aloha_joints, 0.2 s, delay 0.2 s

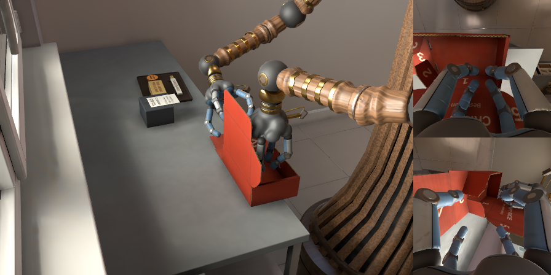R joints 78 43 -102 81 115 -70 -59, 577 -185 883, 2 93 -37, 64 28 71, 116, tips 0 -68 179, 68 0 179, 0 68 179, -68 0 179. L joints 38 65 -106 105 62 -82 28, 584 79 903, 0 0 -100, -71 70 0, 29, tips 0 24 179, 24 0 179, 0 -24 179, -25 0 179. Torso joints 482. Base. Camera 1089 982 1675, -28 -78 -56, -94 33 0
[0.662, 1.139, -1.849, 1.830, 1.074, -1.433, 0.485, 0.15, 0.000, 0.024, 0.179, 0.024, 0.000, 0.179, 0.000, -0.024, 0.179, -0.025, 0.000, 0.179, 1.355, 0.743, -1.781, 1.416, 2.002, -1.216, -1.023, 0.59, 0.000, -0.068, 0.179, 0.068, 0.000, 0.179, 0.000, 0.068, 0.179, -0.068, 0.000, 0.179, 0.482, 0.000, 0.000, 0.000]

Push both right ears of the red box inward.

[0.634, 1.091, -1.895, 1.768, 1.022, -1.381, 0.473, 0.04, 0.000, 0.015, 0.176, 0.011, 0.000, 0.174, 0.000, -0.011, 0.174, -0.012, 0.000, 0.174, 1.379, 0.735, -1.799, 1.449, 1.987, -1.198, -1.002, 0.60, 0.000, -0.068, 0.179, 0.068, 0.000, 0.179, 0.000, 0.068, 0.179, -0.068, 0.000, 0.179, 0.481, 0.000, 0.000, 0.000]
